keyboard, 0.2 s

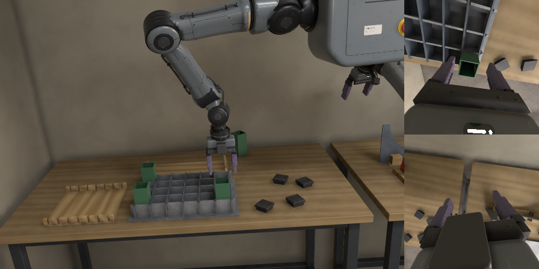R 607 452 1600, -11 90 42, 95 -2 30, 94. L 26 598 1260, 0 100 0, 100 0 1, 74. Base. Camera 742, -3 34 94, 100 8 0

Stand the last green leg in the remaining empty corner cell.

L> d10 r4 w43 q3
